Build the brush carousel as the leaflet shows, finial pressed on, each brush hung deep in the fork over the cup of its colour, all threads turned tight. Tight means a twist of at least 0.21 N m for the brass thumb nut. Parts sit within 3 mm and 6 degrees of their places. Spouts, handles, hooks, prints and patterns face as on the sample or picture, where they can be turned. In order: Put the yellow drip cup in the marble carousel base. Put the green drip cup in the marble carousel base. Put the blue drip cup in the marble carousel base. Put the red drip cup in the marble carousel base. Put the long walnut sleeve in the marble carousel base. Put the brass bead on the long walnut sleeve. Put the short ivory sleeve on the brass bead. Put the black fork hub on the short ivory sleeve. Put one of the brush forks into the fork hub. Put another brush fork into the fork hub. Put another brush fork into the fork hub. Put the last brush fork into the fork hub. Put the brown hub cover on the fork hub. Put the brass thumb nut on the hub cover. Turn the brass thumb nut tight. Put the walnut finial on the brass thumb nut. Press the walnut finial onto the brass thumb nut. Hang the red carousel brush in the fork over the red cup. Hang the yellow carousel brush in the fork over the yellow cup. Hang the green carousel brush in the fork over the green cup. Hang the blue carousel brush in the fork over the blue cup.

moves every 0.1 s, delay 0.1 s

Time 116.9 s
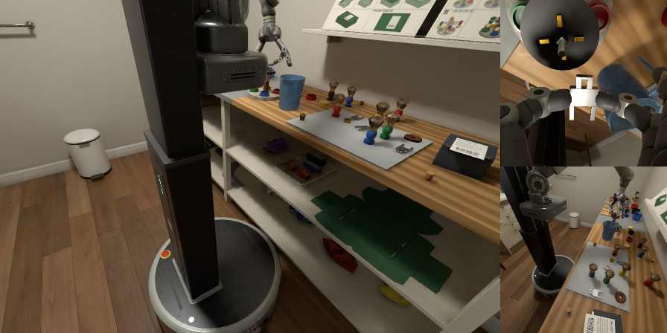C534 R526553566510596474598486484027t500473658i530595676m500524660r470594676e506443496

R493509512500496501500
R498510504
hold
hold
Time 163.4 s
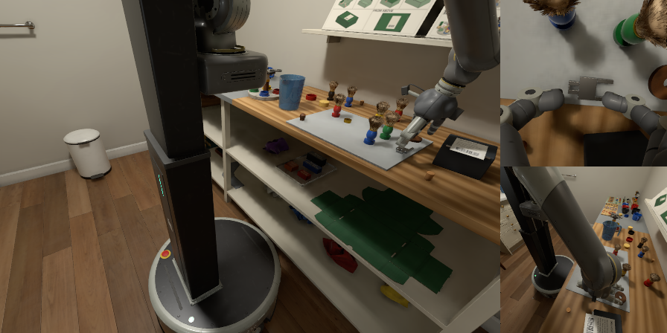C534 R633584419490597522576493564044t500465658i530625657m500533660r470622659e565455387

hold
R501504501
R502509501500499500500
R502516501
R501519500
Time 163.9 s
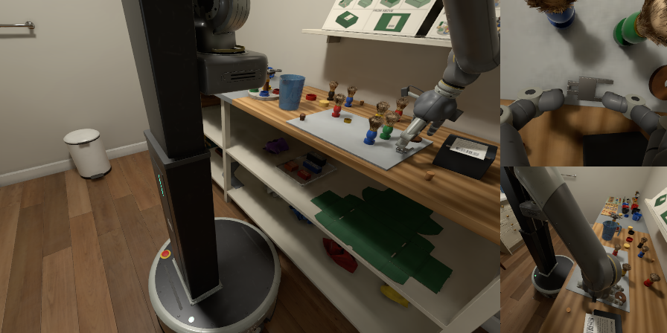C534 R634587420490597522576493565044t500465658i530625657m500533660r470622659e567458387

R500516500
R500510500
R500504500
hold
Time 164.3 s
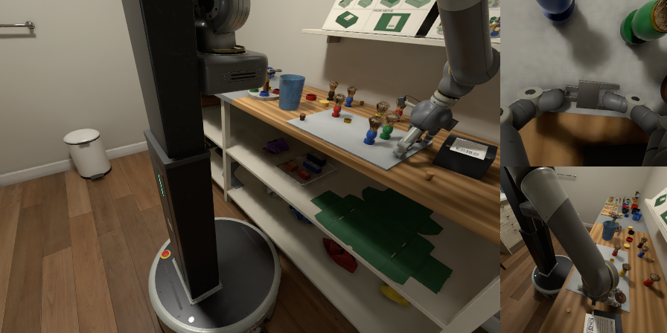C534 R634593420490597522576493565044t500465658i530625657m500533660r470622659e568461387

Rt500506500m500495500r500503498
Rt500507500
Rm500495500
Rt500501500m500498500
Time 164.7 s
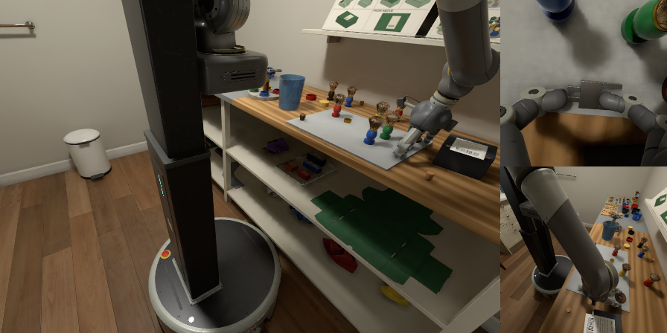C534 R634593420490597522576493565036t500470658i530625657m500530661r470624657e568461387

Rt500500499i500499501m500496498r500500501
Rt500501499i500495504m500494497r500494505
Ri500493506r500493506
Rt500503499i500493506
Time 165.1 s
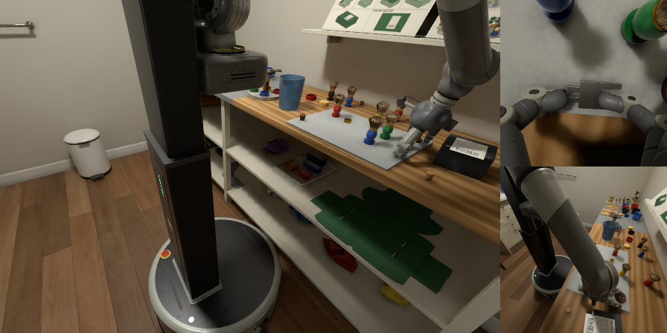C534 R634593420490597522576493565035t500469658i530621660m500528660r470617663e568461387

Ri500492506m500494498r500498501
Rt500504499i500492506m500493498r500499501
Ri500492506r500498502
R500499500t500505498i500492505m500492497r500497502
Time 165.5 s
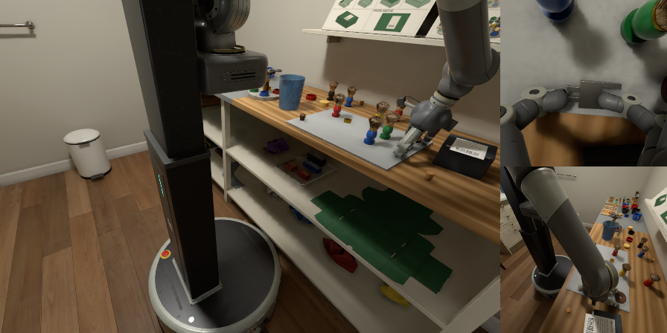C534 R634593420490597522576493565035t500469658i530612667m500528660r470614666e568461387

R500494500i500492505r500496503
R499485500499500500500m500492497r500496503
R498470500t500505498i500494504r500496503
R495457501t500504498i500495503m500494498r500498501
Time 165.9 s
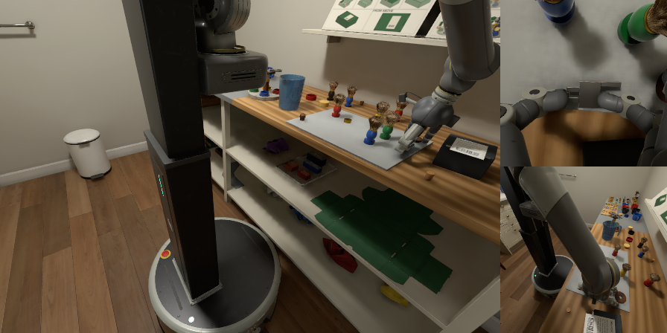C534 R634586420491597521576493565034t500469658i530604672m500527660r470609669e566456388

R485450502499500499500t500503499i500498501m500495499r500500499
R474450503498500498500i500503498m500496499r500503498e469453501
R459460505497500498500r500507495e463452502
R447474506496500497500i500502498m500495498r500507495
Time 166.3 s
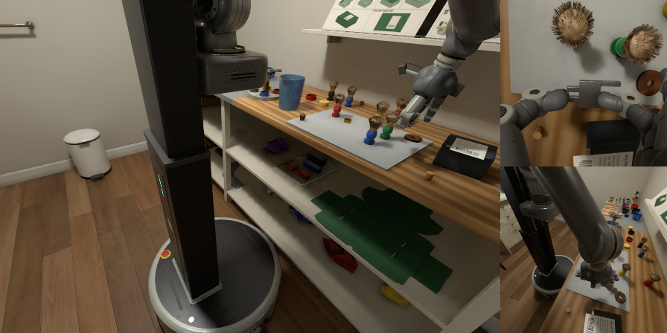C534 R622566421494598518575492565034t500470658i530604672m500527661r470608670e552436388

R442487510496500496500t500504499i500499500m500494498r500503498
R441495514495500496500t500504498i500496502m500493497r500501499
R443499522495500497500i500494503m500494498
R447501529495500497500i500494503m500493497r500499500
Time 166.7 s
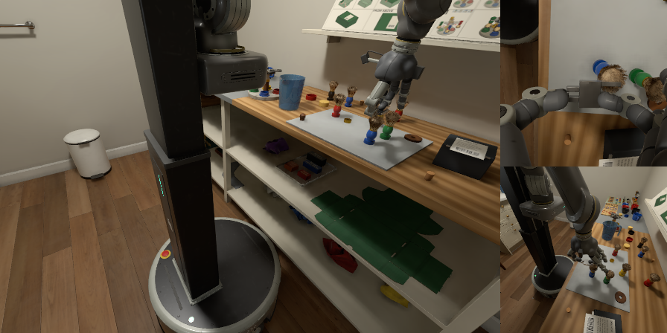C534 R597562427501599511575491565034t500470658i530601674m500527661r470609669e536418397

R456509532496500497500t500505498i500495502r500496502
R465520530497500497500m500492496r500494504
R478536521498500498500i500498501r500493504
R489548512
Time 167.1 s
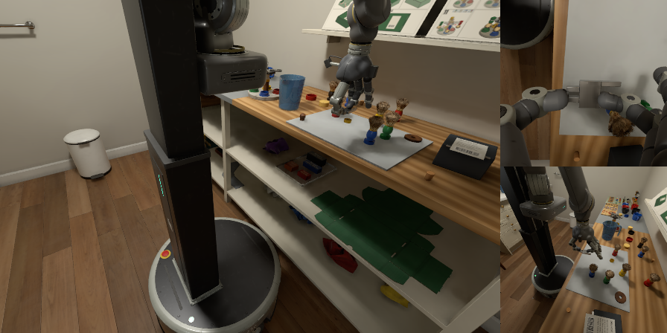C534 R581571438507600506575491566034t500470658i530596676m500527660r470604673e536416411

R495550505499500500500r500498501
R499545501m500492497r500498501
R500532500
R500519499
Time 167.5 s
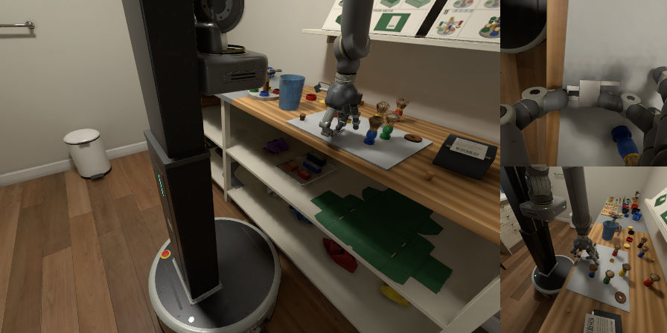C534 R580591440506600506575492566034t500470658i530595676m500527660r470600674e551427421

R500508499
Rt500504499i500499500m500494498r500498501
Rt500504499m500496499
hold
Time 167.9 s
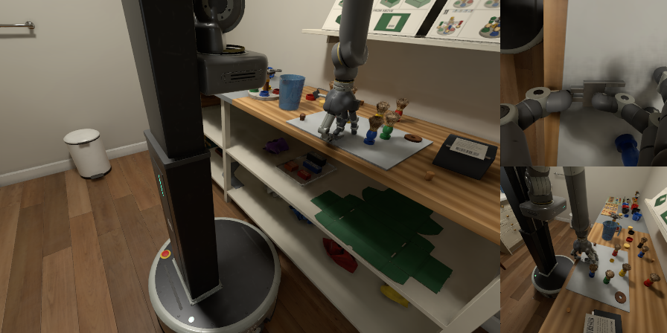C534 R580593440507600506575491566020t500475656i530596676m500519657r470599675e552428422

Rt500504500m500497500
Rt500504500m500497500
Rt500504500m500496500
R500500500500500500500r500499500
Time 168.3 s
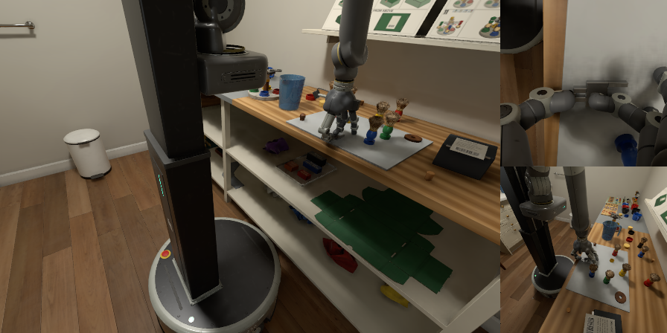C534 R580592440507600506575491566013t500479656i530596675m500515657r470599675e552428423

R500496500t500499500i500503499m500501501r500504498
R500492500t500492501i500512494m500511502r500515491
R500488500t500486503i500523487m500518503r500518489
R500485500t500486503i500521487m500516502r500516489
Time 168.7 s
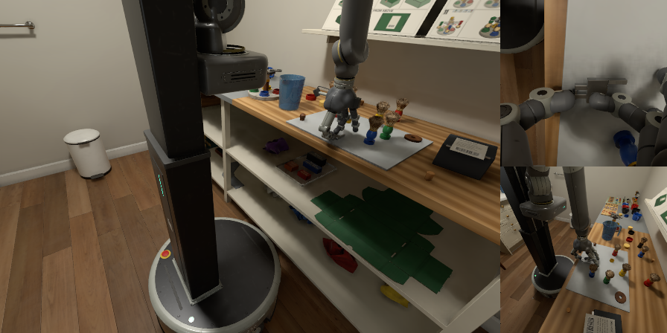C534 R580589440507600506575491566026t500474657i530607670m500523659r470610668e549426421

R500485500i500516489m500510501r500513490
R499489500t500495501i500508493r500510492
R500494500t500498500i500505495
Rt500500499i500504496
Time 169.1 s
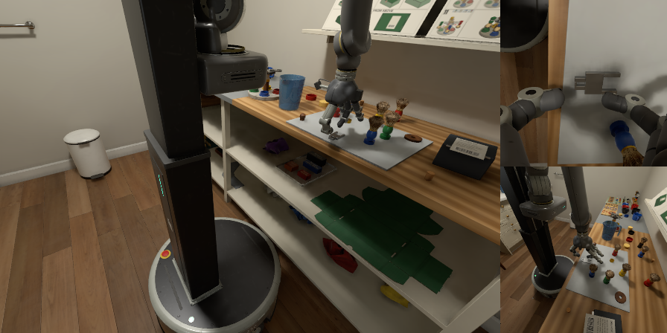C534 R580584440507600506575491566044t500464659i530621660m500533660r470624658e546423418

Ri500505496
Ri500503497
Ri500503497m500498500
R500500500500497500500t500503500m500497500
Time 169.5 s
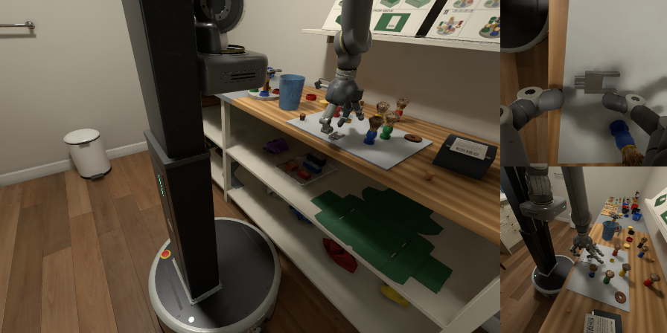C534 R580584440507600506575491566044t500465658i530623658m500532660r470624658e546423418

R501499501499492500500
R502500502498483500500
R502500503497474500500t500503499i500499501m500497499r500500499
R503500503497467500500t500501499i500501500m500499500r500501499
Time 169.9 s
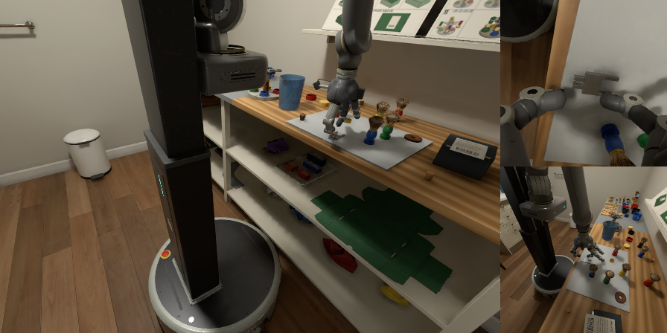C534 R581584440506600505556493583038t500467658i530624657m500529660r470623658e546423417

R503500503497462500500r500502498
R503500503497460500500r500505496
R503500503497460500500m500501500
R503500504497460501500r500502498
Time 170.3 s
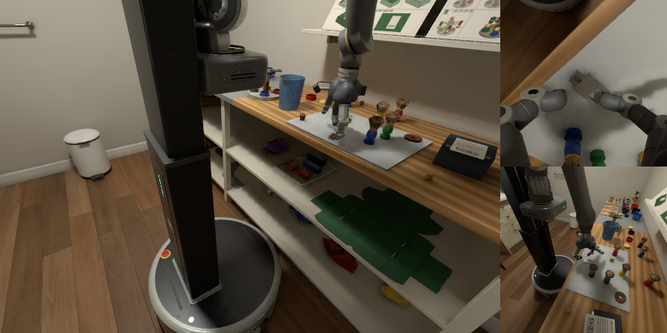C534 R582584442503600503499497600037t500468657i530624658m500529660r470625657e549426411

R503501504497460501500
R504500503498463501500
R503500503499468501500
R502500502499477501500
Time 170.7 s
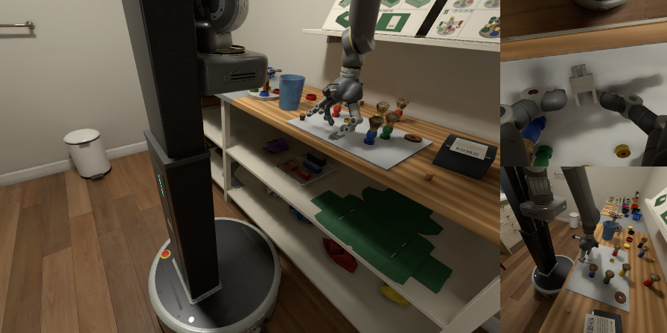C534 R583584443501600501445500584038t500468657i530624658m500530660r470625657e551429406

R501500501499486501500
R500500501500493500500
R500500500500498500500
hold
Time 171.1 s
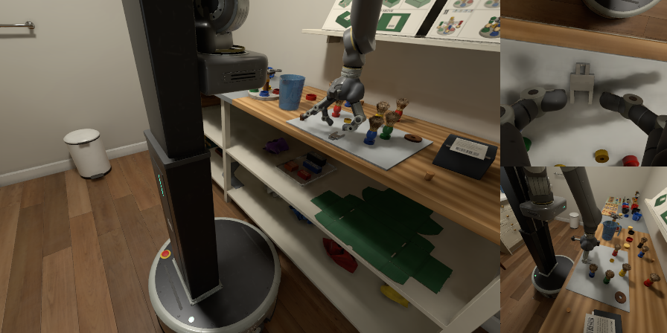C534 R583584443500600500434500575038t500468657i530624658m500530660r470625657e552430405

hold
R500504500500500500500
R499509500
R500515500
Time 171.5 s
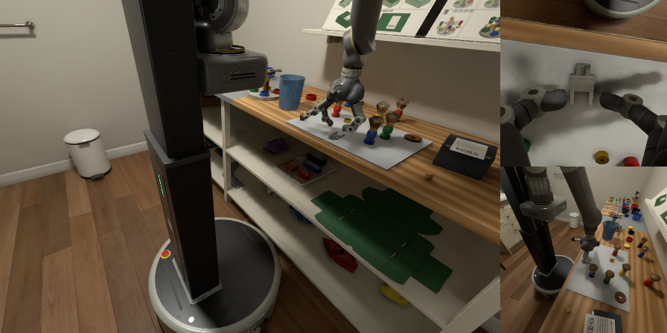C534 R583586443500600500434500575038t500468657i530624658m500530660r470625657e553431406

R500518500
R500515500500499500500
R500510500
Re503504499
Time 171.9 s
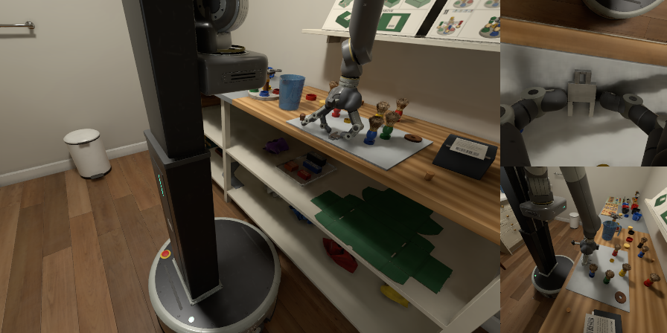C534 R583593443500600500434500575038t500468657i530624658m500530660r470625657e557435408

R500501500
hold
Rt500504500m500496500
Rt500505500m500495500
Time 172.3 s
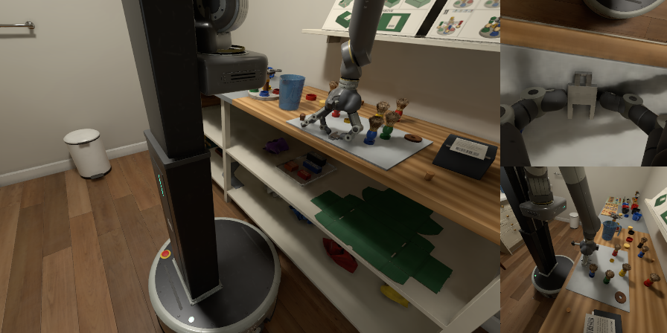C534 R583593444500600500434500575037t500468657i530624658m500529660r470625657e558436408

hold
Rt500504500m500495500
Rt500498500m500495500
Rt500499500i500500499m500498499r500499501
Rt500501499i500498502m500496498r500495504
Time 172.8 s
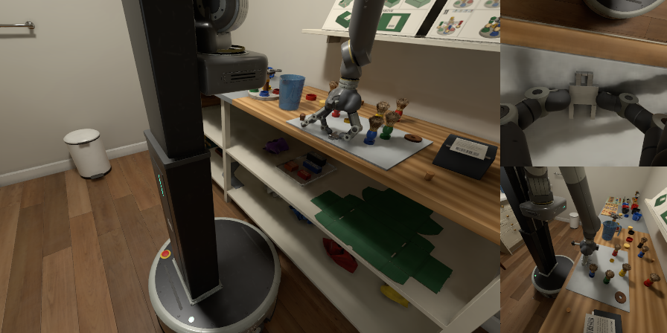C534 R583593444500600500434500575029t500471658i530624658m500524660r470625657e557435408

Ri500496504r500493506
Rt500504499i500496503m500496499r500493506
Ri500496503r500492506
Ri500496503r500493505
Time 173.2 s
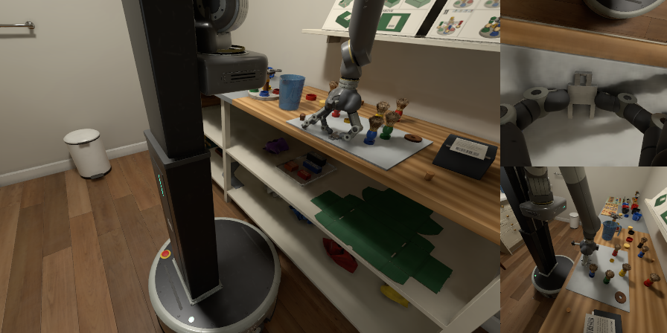C534 R583593443500600500434500575028t500471657i530619662m500523659r470619662e557435408

Ri500495504
Rr500494504
R500500500r500494504
R500494499i500499501
